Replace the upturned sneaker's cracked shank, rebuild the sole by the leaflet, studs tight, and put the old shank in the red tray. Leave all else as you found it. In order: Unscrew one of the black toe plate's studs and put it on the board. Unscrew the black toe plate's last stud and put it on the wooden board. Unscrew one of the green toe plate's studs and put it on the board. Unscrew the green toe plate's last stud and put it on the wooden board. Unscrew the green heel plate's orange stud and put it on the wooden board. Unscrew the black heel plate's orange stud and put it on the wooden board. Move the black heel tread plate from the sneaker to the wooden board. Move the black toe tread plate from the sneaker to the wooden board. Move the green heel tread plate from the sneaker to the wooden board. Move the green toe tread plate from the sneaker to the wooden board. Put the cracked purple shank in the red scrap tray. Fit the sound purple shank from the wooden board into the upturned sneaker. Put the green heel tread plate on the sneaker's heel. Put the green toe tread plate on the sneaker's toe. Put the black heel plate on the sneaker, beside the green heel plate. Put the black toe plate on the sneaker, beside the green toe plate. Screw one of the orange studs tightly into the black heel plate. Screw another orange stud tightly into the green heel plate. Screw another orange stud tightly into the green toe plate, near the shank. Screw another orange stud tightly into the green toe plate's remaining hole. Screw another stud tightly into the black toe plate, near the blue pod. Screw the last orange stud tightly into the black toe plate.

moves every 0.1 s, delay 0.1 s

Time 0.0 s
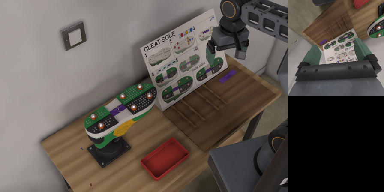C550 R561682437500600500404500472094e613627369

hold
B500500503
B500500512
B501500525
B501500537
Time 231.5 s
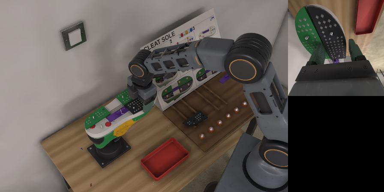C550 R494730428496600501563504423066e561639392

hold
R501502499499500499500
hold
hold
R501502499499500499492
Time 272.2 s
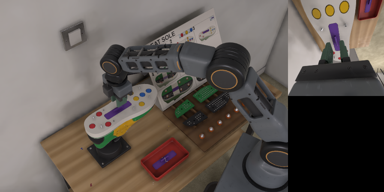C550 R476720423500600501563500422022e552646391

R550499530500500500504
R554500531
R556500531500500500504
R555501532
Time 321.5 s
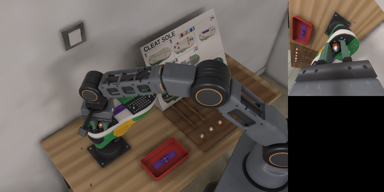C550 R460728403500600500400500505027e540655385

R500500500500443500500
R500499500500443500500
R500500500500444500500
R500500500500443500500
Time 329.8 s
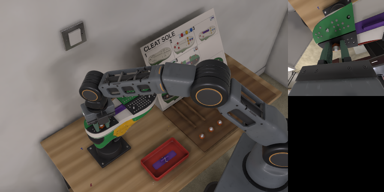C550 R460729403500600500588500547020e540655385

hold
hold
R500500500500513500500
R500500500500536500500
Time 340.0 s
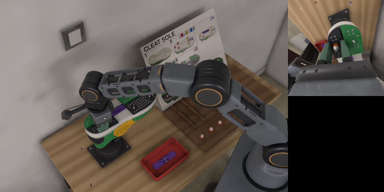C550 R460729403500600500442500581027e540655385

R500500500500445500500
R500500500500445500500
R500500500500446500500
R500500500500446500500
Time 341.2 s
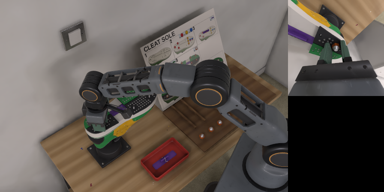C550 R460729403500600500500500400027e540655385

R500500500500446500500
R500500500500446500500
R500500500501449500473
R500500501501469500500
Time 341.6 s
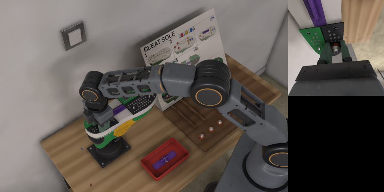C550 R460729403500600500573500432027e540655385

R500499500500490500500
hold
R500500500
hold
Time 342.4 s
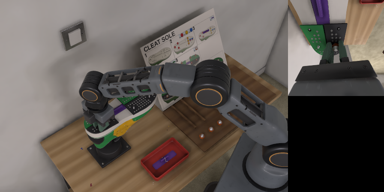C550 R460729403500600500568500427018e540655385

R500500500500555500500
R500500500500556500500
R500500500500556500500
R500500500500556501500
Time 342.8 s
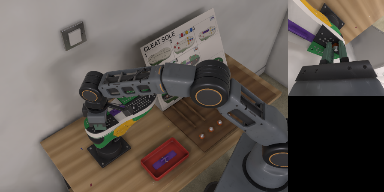C550 R460729403500600500489500401018e540655385

R500500500500556501500
R500500500499556500500
R500500500499555500500
R500500500499555501500
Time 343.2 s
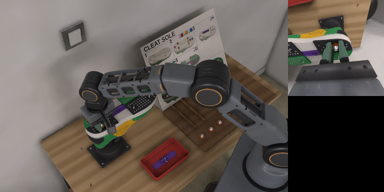C550 R460729403500600500418500443018e540655385

R500500500500556501500
R500500500500556500500
R500500500500556500500
R500500500500556500500
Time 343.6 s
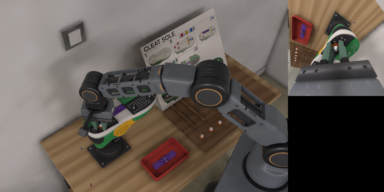C550 R460729403500600500403500525018e540655385

R500500500499556501500
R500500500499555501500
R500500500500552500500
R500500500500533500500
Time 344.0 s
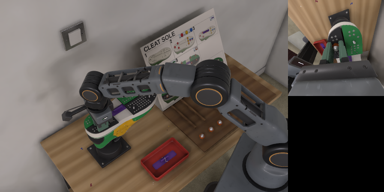C550 R460729403500600500455500589018e540655385

hold
hold
R500500500500501500500
hold
R500500500500501500512
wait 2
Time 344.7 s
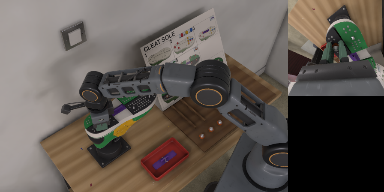C550 R460729403500600500472500596018e540655385

hold
hold
hold
hold
hold
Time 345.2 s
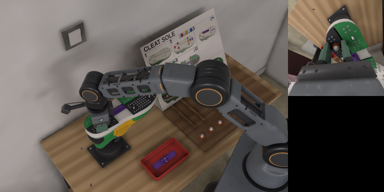C550 R460729403500600500473500596030e540655385

R501488500500492500500
R505477501500483500500
R521477506500475500500
R540485511500467500500
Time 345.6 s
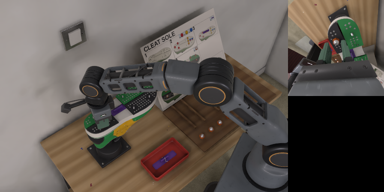C550 R462723403500600500456500590030e541653384

R553492514500463500500
R560497515500462500500
R563500516500461499500
R564501517501461499500
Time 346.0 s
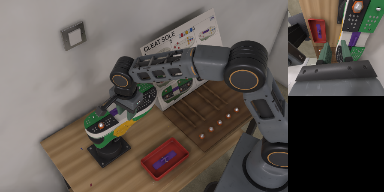C550 R486720409499600500415499552030e559639384

R563502517501461499500
R562503517500461499500
R561507518500461499500
R561511520500460499503
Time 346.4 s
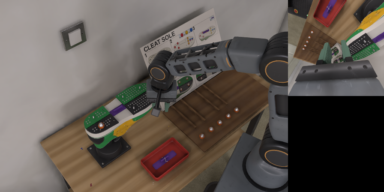C550 R514721416499600500400499494030e578630381

R559516522500459499500
R557521524501459499500
R554526525501460499500
R552530526501460499500
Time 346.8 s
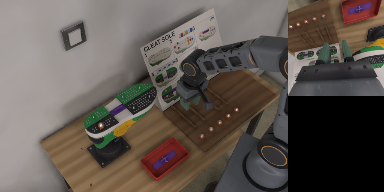C550 R540728426499600500422500437033e589628379

R549534527501461499500
R548536528501461499500
R547537528500461499500
R547537528500462499500
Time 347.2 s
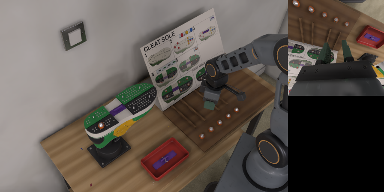C550 R561743437499600500472499404033e589629386

R547537528501461499500
R547536528501461499500
R546536527501463500500
R543534525501466500500
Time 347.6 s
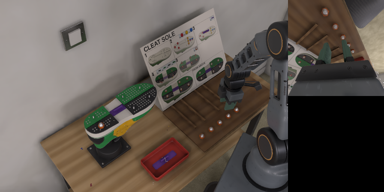C550 R582759449499600499531499405033e590635404

R533526520501473499500
R523518514501481499500
R512509508501490499500
hold
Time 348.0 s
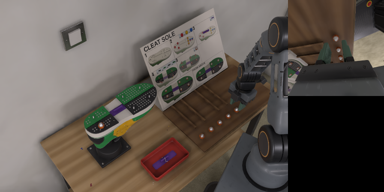C550 R595770456499600499563500422033e596643418

hold
R500500500
R500502500
R500511500
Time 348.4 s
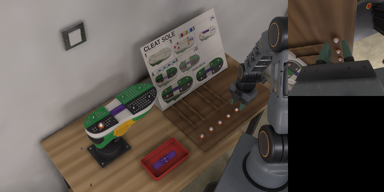C550 R595770456500600500564500423033e597643419

R500520500
R500521500
R500515500
R500508500
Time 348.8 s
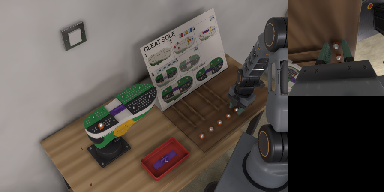C550 R595777456500600500563500423033e596648424

hold
hold
R500499500500500500467
hold
R500500500
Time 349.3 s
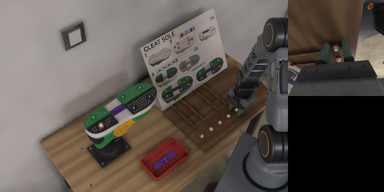C550 R595779456500600500563500423033e596649426

hold
hold
hold
hold
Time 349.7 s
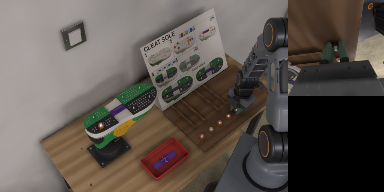C550 R595779456500600500563500423018e596649426

hold
R499488500500496500500
R497476499500492500500
R486469492500488500500
R473466486500484500500
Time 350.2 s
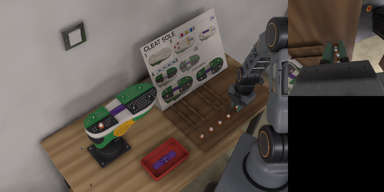C550 R594772456500600500570500428018e596645422

R461464482500482500500
R455465478499480500500
R452465477499480500500
R452465477499480501500
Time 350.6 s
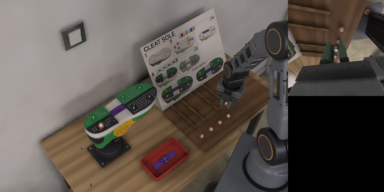C550 R577756448501600500587499451018e590635405

R452465477499480501500
R452465477499480501500
R451465477499480501500
R451465477499479501500
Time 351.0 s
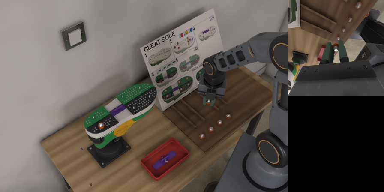C550 R555740438500600500598500480018e588630389

R450468478500479500500
R447471479500480500500
R444475480499479501500
R443479481499479501500
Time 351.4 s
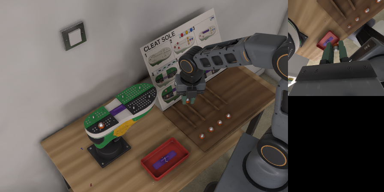C550 R533726428501600501599499511018e587629382

R440483483499479500500
R439488485499479500500
R438493486500479501500
R437496487500479501500
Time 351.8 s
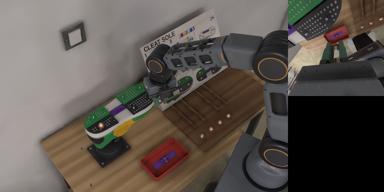C550 R506719421501600500590499543018e575632384

R436499488500480500500
R435501489500480500500
R436501489499480501500
R437501489499480501500
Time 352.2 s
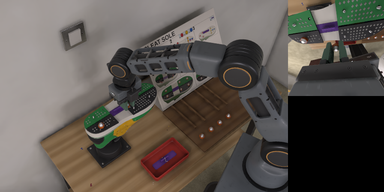C550 R478719416501600500573499568018e556641388

R440504490500480501500
R446508491500481501500
R466515494500485501500
R485521498500489501500
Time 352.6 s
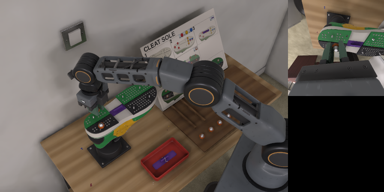C550 R454721412501600500550500587018e537660389

R496515500
hold
R500500500500500500500
hold
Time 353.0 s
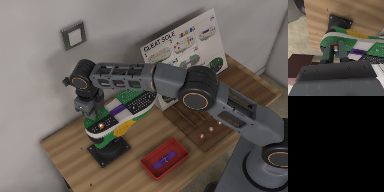C550 R452726412500600500544500590018e534665389

R500501501
R500502501
R500504500
R500506500
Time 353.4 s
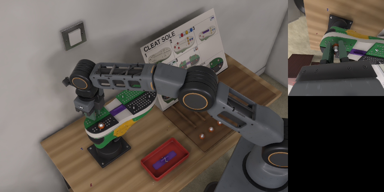C550 R452726412500600500544500590018e533665390

R500506500
R500504500
hold
hold
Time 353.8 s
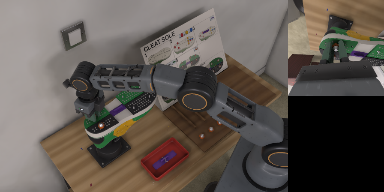C550 R452728412500600500544500590018e533666390

R500501500500523500500
R500501500500547500500
R500501500500554500500
R500501500500554500500
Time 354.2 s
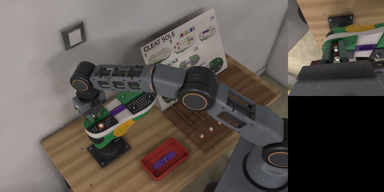C550 R452728412500600500579500561018e533666390

R500501500500555500500
R500501500500555500500
R500501500500555500500
R500501500499555500500
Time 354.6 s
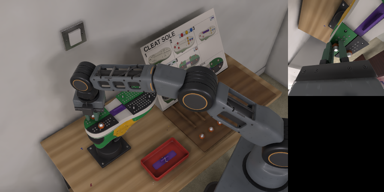C550 R452728412500600500598500482018e533665390

R500501500499555500500
R499501500500555500500
R499501500500555500500
R499501500500554500500
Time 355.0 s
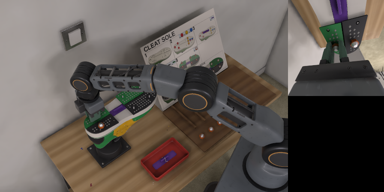C550 R452728412500600500551500414018e533666390

R499501500500555500500
R499501500500555501500
R499501500500554501500
R499501500500555500500
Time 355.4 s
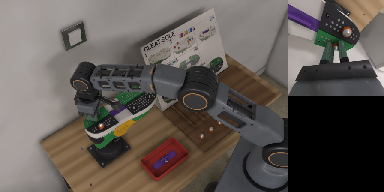C550 R452728412500600500470500405018e533665389

R499501501500555500500
R499501501500555501500
R499501501500555501500
R499501501500555500500
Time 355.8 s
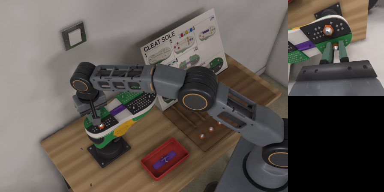C550 R452728412500600500409500459018e533666389

R499501501500555500500
R500501501500555501500
R500501501500555501500
R500501501500555500500
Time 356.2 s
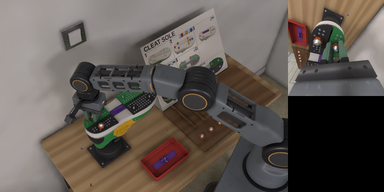C550 R452728412500600500409500542018e533666389

R500501501500555500500
R500501501500555501500
R500501500500554500500
R500501500500551500510
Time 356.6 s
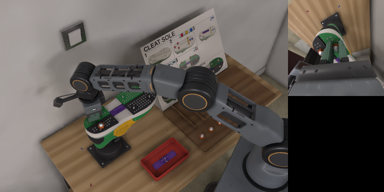C550 R452728412500600500471500596018e533666390

R500501500500531500509
R500501500500510500500
hold
R500500500500500500500
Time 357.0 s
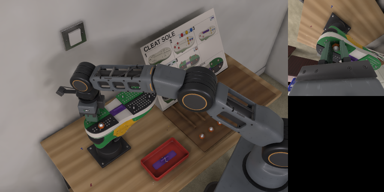C550 R452729412500600500509500600027e533666390

hold
R500499500500496500500
R500500500500475500500
R500500500500454500500
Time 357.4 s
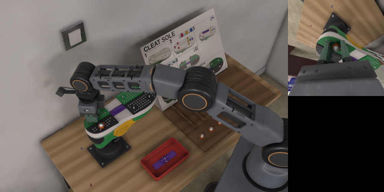C550 R452729412500600500502500600027e533666390

R500500500500445500500
R500500500500444500500
R500500500500443500500
R500499501500443500500
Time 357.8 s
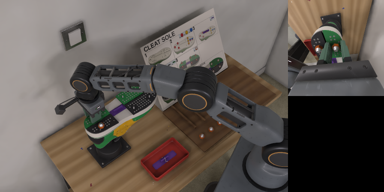C550 R452729412500600500427500568027e533666389

R500499501500444500500
R500500500500443500500
R500500500500443500500
R500500500500444500500
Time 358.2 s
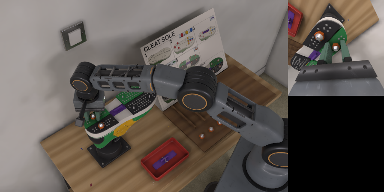C550 R452729412500600500401500488027e533666390

R500500500500444500500
R500500500500443500500
R500500500500443500500
R500500500500443500500
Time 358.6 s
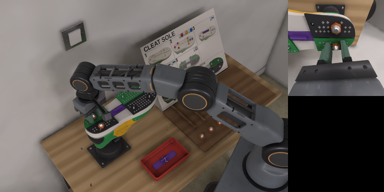C550 R452729412500600500445500416027e533666390

R500500500500444500500
R500500500500443500500
R500500500501443500500
R501500500501444500500
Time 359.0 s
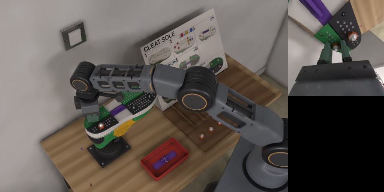C550 R452729412500600500529500404027e533666390

R501499500500444500500
R500499500500443500500
R499500500500443500500
R500500500500443500500
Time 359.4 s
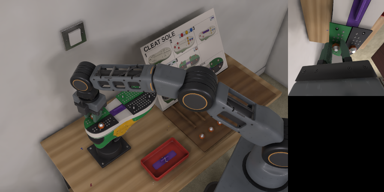C550 R452728412500600500592500461027e533666390

R500500500500443500500
R500500500500448500473
R500500500500468500500
R500500500500489500500
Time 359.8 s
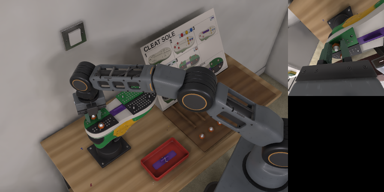C550 R452728412500600500592500538027e533666390

hold
hold
hold
R500500500500504500500
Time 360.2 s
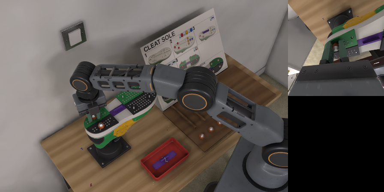C550 R452728412501600500591500542018e533666390

R500500500500524501500
R500500500500546500500
R500500500500555500500
R500500500500556500500
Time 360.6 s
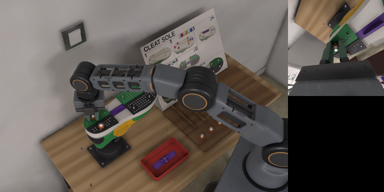C550 R452728412500600500600500496018e533666390

R500500500500557500500
R500500500500557500500
R499500500500557500500
R499500500500557500500
